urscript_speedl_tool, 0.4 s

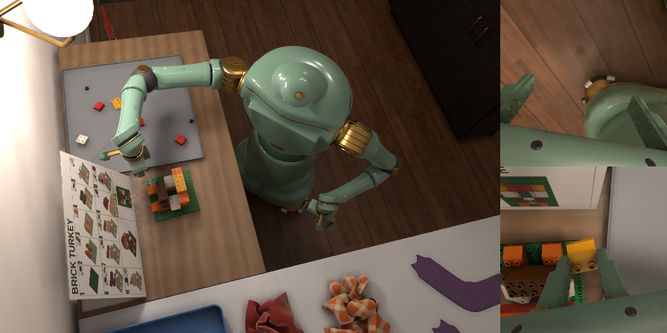R -244 1227 541, 0 100 1, -46 0 89, 30. L 462 1628 516, 0 100 -1, -87 0 50, 110. Base. Camera 2122, 10 90 42, 99 -11 0

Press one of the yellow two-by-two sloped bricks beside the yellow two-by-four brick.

speedl(in_tool([-0.065, -0.153, -0.078, 0.00, -0.01, -1.23]), a=5) # right
rq_move(208) # right
speedl(in_tool([0.000, 0.000, 0.000, 0.00, 0.00, 0.00]), a=5) # left
rq_move(0) # left
set_base([0.000, 0.000, 0.000])
